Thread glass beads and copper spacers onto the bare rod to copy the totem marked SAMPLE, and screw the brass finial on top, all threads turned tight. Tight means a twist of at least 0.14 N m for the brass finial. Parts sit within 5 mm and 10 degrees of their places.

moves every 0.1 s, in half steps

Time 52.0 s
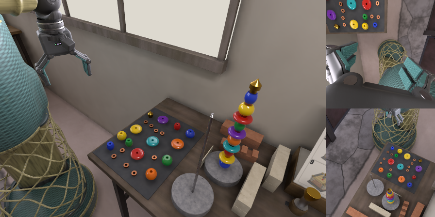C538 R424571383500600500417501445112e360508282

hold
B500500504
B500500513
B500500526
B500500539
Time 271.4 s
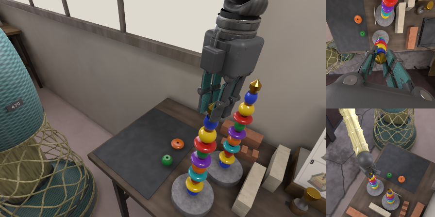C538 R528555325500600501552500415027e409495308

hold
hold
R501498504500496500500
R501500504500466500500
R500500502500424500500
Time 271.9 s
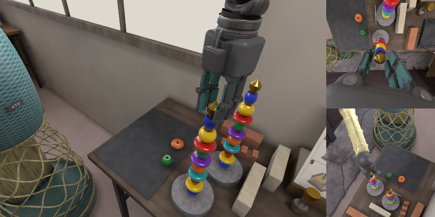C538 R528555325500600500560500420036e410496308

R500500500500400500500
R500500500502394500500
R498500500502392500500e503518475
R498500498500392500500
R498500500500392500500
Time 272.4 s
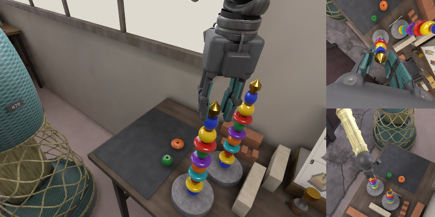C538 R528555325500600500600500505036e410501301

R500500502500392500500
R502500500500392500500
R500500500500392502500
R500500502500392502500
R500500502500392500500
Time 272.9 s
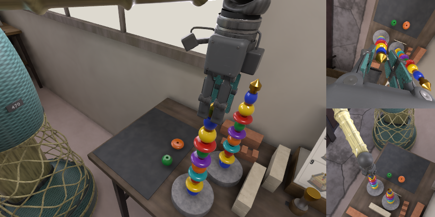C538 R528555325500600500549500587036e413507295

R500500500502392500500
R498498498502392500500
R498500500500392500500
R500500502500392500500e507514492
R500500502500392502500
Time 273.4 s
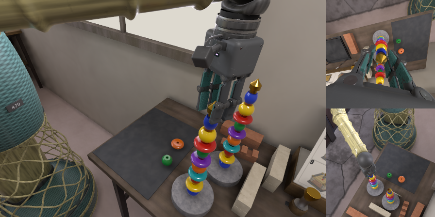C538 R528555325500600500453500588036e414513291

R500500500500392502500
R500502500500392500500
R500500500500392500500
R498498502500394500500
R500500502500396500500
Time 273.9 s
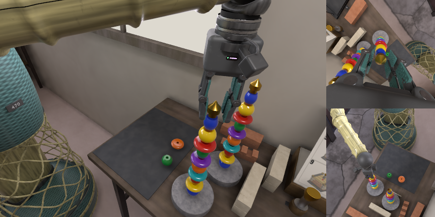C538 R528555325500600500400500507036e416518289

R500500502500398500500
R500500502500398502500
R500500502500398502500
R500500502500398500500
R498500500500416500500
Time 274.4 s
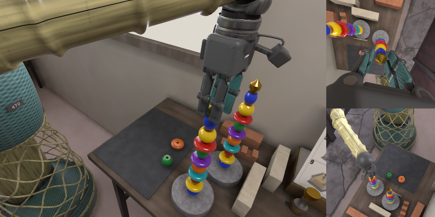C538 R529555325500600500429500429036e417522287

R498500498500456500500
hold
hold
R500498502500500500464
hold
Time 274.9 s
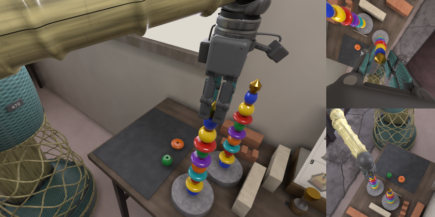C538 R528555325500600500453500412036e417523287

hold
hold
R498500500500506500500e496490501
R498500500500540500500e493480506
R498500500500578500500
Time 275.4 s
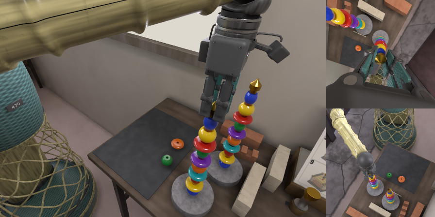C538 R528555325500600500443500418025e417521287

R498500500500600500500
R500500500500604500500
R500500502498604500500
R500502502498604500500
R500502502500604500500
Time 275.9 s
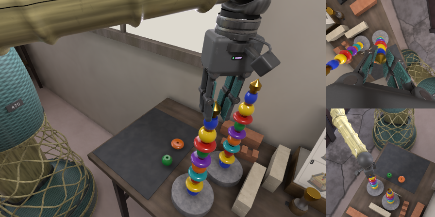C538 R528555325500600500400500499025e415517289

R500502502500604500500
R502502502500604500500e493476514
R503502503498606500500
R502502502498608500500
R502502502500610498500
